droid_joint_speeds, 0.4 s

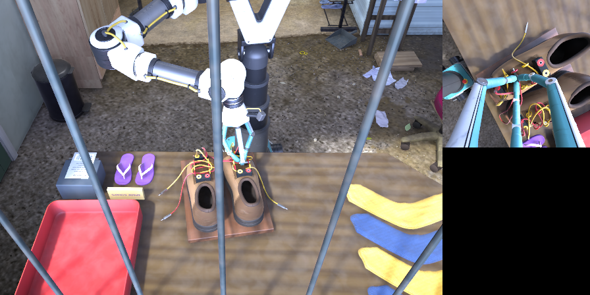R joints 77 53 -86 114 -109 76 -58, 479 -143 910, 21 9 -97, 50 -87 2, 5, tips 0 -6 200, 9 5 200, -9 6 200. Torso joints 402. Base. Camera 1298 -304 1835, -69 8 -72, 14 99 -2

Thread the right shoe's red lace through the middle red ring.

[0.00, 0.00, 0.00, -0.01, 0.00, 0.00, 0.00, 1.00, 0.000, 0.012, -0.007, -0.029, -0.017, -0.009, 0.017, -0.010, -0.011, 0.000, 0.000, 0.000, 0.000]
